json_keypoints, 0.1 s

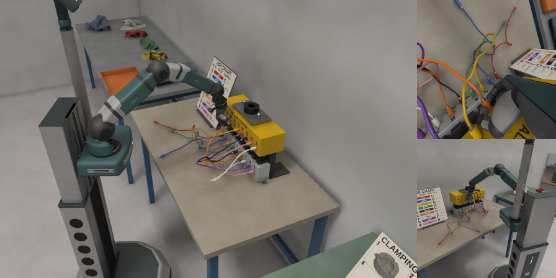R 622 331 1011, 56 -35 -75, -33 74 -59, 3, tips 18 34 106, 18 58 108, 6 46 61. Base. Camera 516 -1315 2060, 0 83 -56, 100 0 -1
{"arm": {"points": [555.3, 372.9, 1100.9, 625.7, 322.2, 1017.2, 618.2, 338.8, 1003.9], "thumb": [17.9, 34.0, 106.2], "index": [18.4, 57.6, 107.8], "middle": [6.4, 45.7, 61.4]}, "base": [0.0, 0.0, 0.000]}

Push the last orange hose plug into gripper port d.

{"arm": {"points": [568.3, 379.7, 1103.7, 631.9, 325.5, 1017.0, 625.4, 340.3, 1005.2], "thumb": [18.6, 41.8, 102.6], "index": [20.5, 47.7, 101.7], "middle": [6.4, 45.7, 62.4]}}
